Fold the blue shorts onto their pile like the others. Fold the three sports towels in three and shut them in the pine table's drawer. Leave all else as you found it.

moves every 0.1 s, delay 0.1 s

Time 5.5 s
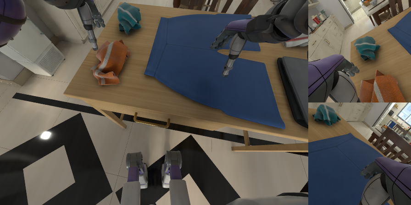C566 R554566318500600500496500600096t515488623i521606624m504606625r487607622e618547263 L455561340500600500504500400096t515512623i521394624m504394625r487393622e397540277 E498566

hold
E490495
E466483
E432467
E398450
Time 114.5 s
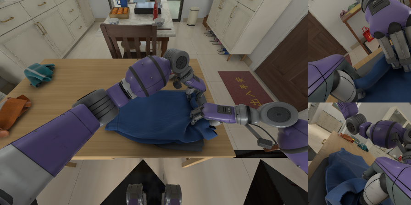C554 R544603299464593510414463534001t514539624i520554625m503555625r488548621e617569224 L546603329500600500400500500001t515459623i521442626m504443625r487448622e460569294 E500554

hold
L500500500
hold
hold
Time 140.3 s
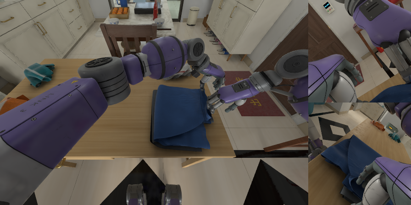C554 R568593308502600499400502502045t515517624i521576625m504577625r487577622e619561246 L567593338517599500401517497045t515483624i521423626m504423625r487423622e474547300 E500554

R502482499500501502500 L501483499r500499500e497486504
R500491499 L500491499
hold
R500500500
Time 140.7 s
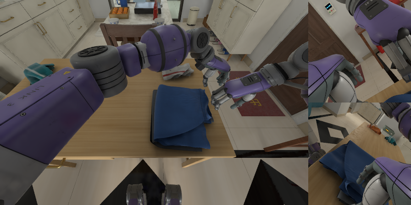C554 R569587308500600500400500503046t515516624i521577625m504577625r487578622e620558246 L567587338517599500402517496046t515484624i521423626m504423625r487422622e473542301 E500554

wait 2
R501495502500503500500t500499500i500501500m500501500r500501500 L490494502499498501500t500502500i500498500m500498500r500498500
R503490504500507500500t500498500i500503500m500503500r500503500 L478487504499496502500i500497500
R504483507500511500500t500497500 L464479506500495503500t500504500i500495500m500496500r500496500
R504481510500514500500 L456476506499494503500t500502500i500498500m500498500r500498500e456481507
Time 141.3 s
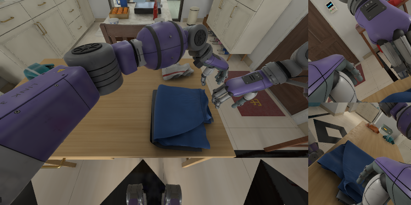C554 R569585309500600499400500508048t515515624i521578625m504578625r487579622e620557246 L563584339516599500401516493048t515485624i521421626m504421625r487421622e468540302 E500554

R503481512500516500500t500497500i500503500m500503500r500503500 L454477507499493504500t500506500i500495500m500495500r500495500e458480505
R502485514501516500500 L455481507499493504500t500502500i500499500m500498500r500498500e461482502
R501492515501517500500t500497500i500503500m500503500r500503500 L459489507499493504500t500505500i500495500m500495500r500495500e465488499
R501496516501517500500 L461494507499492503500t500502500i500498500m500498500r500498500e468492498
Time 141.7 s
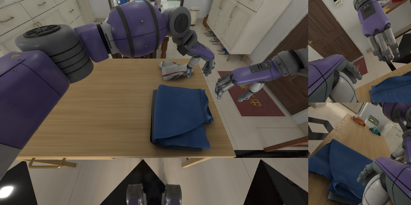C554 R571578313500600500404500528055t515512624i521582625m504582625r487582622e621554246 L545576341511599500402511484057t515489624i521417626m504417625r487416622e451533305 E500554

R499499517501518501500t500498500i500502500m500502500r500502500 L462498506499491502500t500504500i500496500m500496500r500496500e467494496
R498500518501518501500t500498500m500502500r500502500 L463499506499491501500t500502500i500498500m500498500r500498500e468494495
R497501519501519501500i500502500 L463499506499491501500t500503500i500497500m500497500r500497500
R496500520502519500500t500498500m500502500r500502500 L465499505499491502500
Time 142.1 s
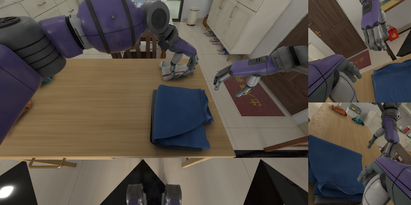C554 R570577320499600501414499551059t515510624i521584625m504584625r487585622e621555247 L529574344508600501404508472064t515493624i521413626m504413625r487413622e437530303 E500554

R495499521502519500500 L465499506499491502500t500503500i500497500m500497500r500497500
R494500522502518501500t500498500i500502500m500502500r500502500 L466499506499491502500
R493501524501518501500 L466500506500491502500t500503500i499498500m500497500r500498500
R492501526501519501500t500498500i500502500m500502500r500502500 L468499505500491501500t500503500i499498500r500498500e478494491
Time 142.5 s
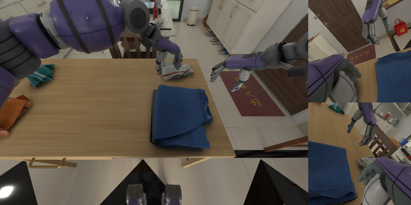C554 R569577329499600503431497572063t515508624i521586625m504586625r487587622e619557251 L515574346506600500409505460070t515495624i522410626m504411625r487410622e426529300 E500554

R490500526502519500500 L469500505499491501500m501498500
R489500527502519500500t500498500i500502500r501502500 L470499505499491501500t500503500i500498500m501498500r500497500
R488500528502518501500 L471500505499491502500i500498500m500498500
R488500530502518501500t500498500m500502500r500502500 L472500505500490502500t500502500i500497500m500497500r500497500
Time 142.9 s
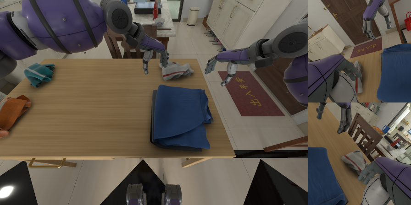C554 R565577340499600505453495588066t515506624i521588625m504588625r487588622e613561260 L502574348504600500414504448075t515498624i521409626m504408625r487408622e417527296 E500554

R487500531501519501500r500501500 L473500505500490502500m500498500
R485500532501519500500t500498500i500502500r500502500 L474500505500491501500t500502500i500498500m500498500r501498500
R484500533502518500500r500501500 L477500504499491501500e488495492
R484500533502518500500m500501500r500501500 L479500504499491502500t500502500i500499500m500498500r500499500e489494492
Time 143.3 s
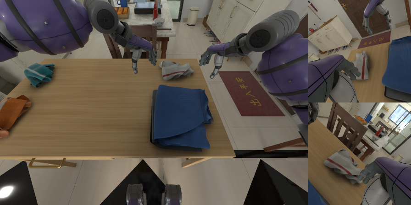C554 R559577353499600506478494597070t515505624i521589625m504590625r488590622e604564271 L491574351502600500422502437080t515500624i521406626m504406625r487405622e410527292 E500554

R486500528502515501500 L484499503500493501500e493496495
R490500520501510500500 L489500502500495501500
R495500510501505500500 L494500501
R498500504
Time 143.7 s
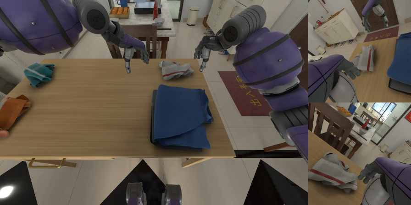C554 R554577364500600508498492600072t515504624i522590625m504590625r488591622e594565281 L484573352501600500429500429083t515502624i521405626m504404625r487404622e407525289 E500554

hold
hold
hold
B502497500
B505493500
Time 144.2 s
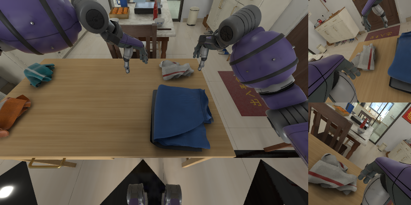C554 R553577365500600509500491600072t515504624i522590625m504590625r488591622e593565281 L483573352500600500430500429083t515502624i521405626m504404625r487404622e407525289 E500554

B505492500
hold
hold
B501499500
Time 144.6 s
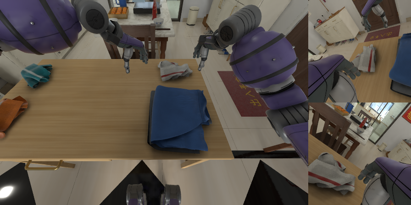C555 R553577365500600509500491600072t515504624i522590625m504590625r488591622e592565281 L483573352500600500430500429083t515502624i521405626m504404625r487404622e406525289 E500554

B502498500
B502497500
B502496500
B503495500
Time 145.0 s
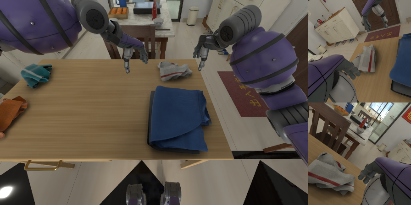C554 R553577365500600509500491600072t515504624i522590625m504590625r488591622e593565281 L483573352500600500430500429083t515502624i521405626m504404625r487404622e407525289 E500554

B504495501
B504494501
B504493500
B504493500
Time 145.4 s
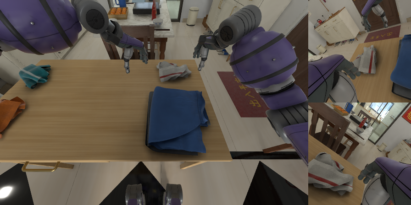C554 R553577365500600509500491600072t515504624i522590625m504590625r488591622e593565281 L483573352500600500430500429083t515502624i521405626m504404625r487404622e407525289 E500554

B505493500
B506492500
B506491500
B506491500
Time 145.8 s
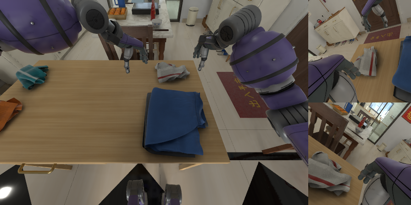C554 R553577365500600509500491600072t515504624i522590625m504590625r488591622e593565281 L483573352500600500430500429083t515502624i521405626m504404625r487404622e407525289 E500554

B506491500
B506491500
B506490501
B506490501
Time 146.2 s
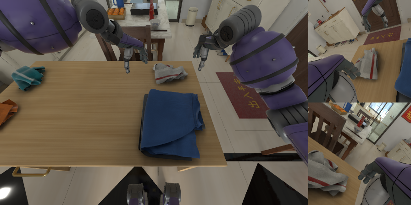C554 R553577365500600509500491600072t515504624i522590625m504590625r488591622e593565281 L483573352500600500430500429083t515502624i521405626m504404625r487404622e407525289 E500554

B506490500
B506491500
B506491500
B506491500
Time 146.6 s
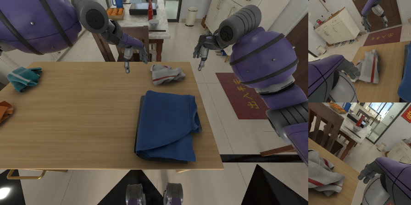C554 R553577365500600509500491600072t515504624i522590625m504590625r488591622e593565281 L483573352500600500430500429083t515502624i521405626m504404625r487404622e407525289 E500554

B506491500
B506491500
B506492500
B505493500
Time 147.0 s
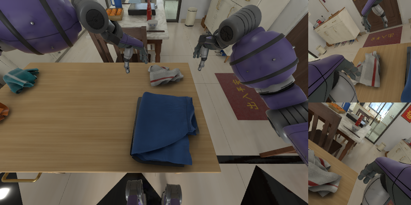C554 R553577365500600509500491600072t515504624i522590625m504590625r488591622e593565281 L483573352500600500430500429083t515502624i521405626m504404625r487404622e407525289 E500554

B504493500
B504493501
B504494500
B503495500
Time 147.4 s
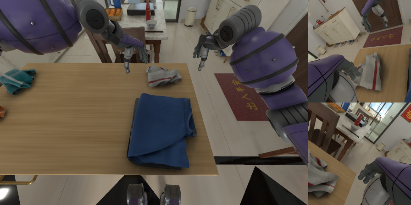C554 R553577365500600509500491600072t515504624i522590625m504590625r488591622e593565281 L483573352500600500430500429083t515502624i521405626m504404625r487404622e407525289 E500554

B503496500
B502497501
B502498500
B501498500
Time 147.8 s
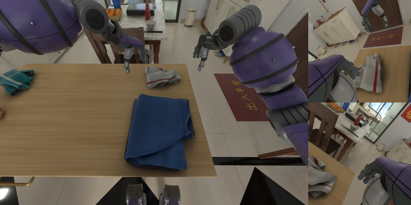C554 R553577365500600509500491600072t515504624i522590625m504590625r488591622e593565281 L483573352500600500430500429083t515502624i521405626m504404625r487404622e407525289 E500554

hold
hold
hold
hold
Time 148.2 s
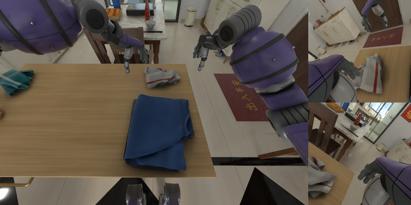C554 R553577365500600509500491600072t515504624i522590625m504590625r488591622e593565281 L483573352500600500430500429083t515502624i521405626m504404625r487404622e407525289 E500554

hold
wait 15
R499500501i499499500m500499500r500499500 L500501500t500499500i500499500
R496502504500501500500 L499504502502501497500t500497501r500501500
R492505507499502500500t500502500i500498500m500498500r500498500 L498508505505502494500t501489501i500504500m500503500r500503500
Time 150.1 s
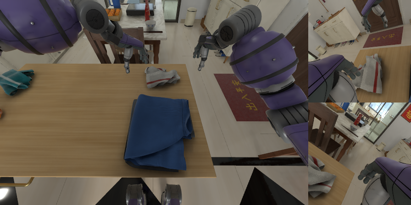C554 R553577365500600509500491600072t515504624i521590625m504590625r488591622e593565282 L483573352500600500430500429083t515502624i521404626m504404625r487404622e407525289 E500554

R487508511498503500500t501507500i500496500 L496513508507503491500t500497500i500503500m500504500
R484510515498504500500t500502500i500498500m500498500r500498500 L496516510509504489500t500498500i500503500m500505500r500504500
R483511517498504500500t500506500i500496500m500498500r500498500 L495518510510504488500t500500499i500503500m500505500r500504500
R482511517498504500500t501515499i500491500m501494499r500496500 L496518510511504488500t500497500m500505500r500504500
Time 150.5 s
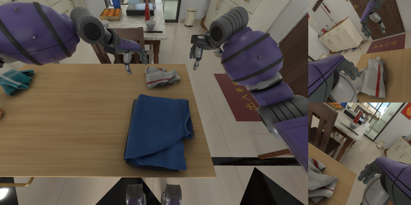C554 R549580369500600507503493600065t515508624i521587625m504588625r488589622e587565285 L483578355511599508428514432074t515497625i521407626m504407625r487407622e403531286 E500554

R483510516498504500500t500501500i500499500m501500500 L496518510510504488500m500504500r500504500
R483510516499504500500t500508500i500494500m500496500r500496500 L496518511510504488500t500496500i500503500m500505500r500505500
R483510517499504500500t499494500i500501500 L495518511510504488500
R482511517498505500500t500499500i500498500m500497500r500498500 L496518511510504488500t500497500i500505500m500505500r500505500
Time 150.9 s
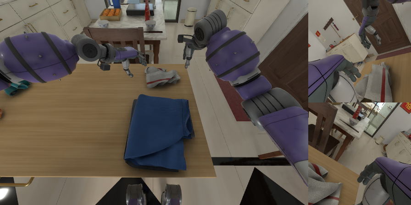C554 R542584376500600504509496600055t515514624i521583625m504586625r488585622e578564291 L482585360528594521428535440067t515494625i521410626m504413625r487412622e400540282 E500554

R482510516498505500500t500497500m500497500r500498500 L496519511510504488500t500496500i500503500m500504500r500504500
R483510515498504500500i500499500r500497500 L496519511510504489500i500503500m500504500r500504500
R487508513499503500500t500504500i500498500m500499500 L496515509509503491500t500496500i500503500
R491506509t500501500i500499500m500499500 L497511506507502493500
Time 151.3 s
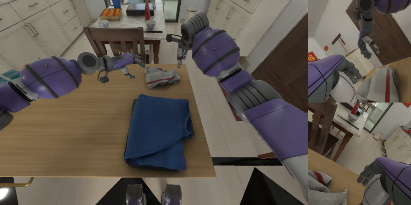C554 R535588382500600501515499599053t515513624i521581625m504581625r488582622e568562295 L481592364545584531433554450058t515489625i521414626m504418626r487418622e402557278 E500554

R496502505500501500500 Li500503500
L500502501t500499500i500500499m500501500
R499500500t500499500 Lt500490499i500505499m500503499
Lt500499500i501500500m500501500
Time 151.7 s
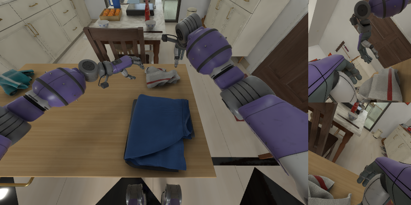C554 R532590385500600500517500599051t515514624i521580625m504581625r488581622e564560297 L480594366550579535435562455053t515487625i521418626m504420626r487419622e405565276 E500554

Lt500501500i500502500m500499500
hold
R501501501 L501501501i500501500
R503502503 L502503505501501498500
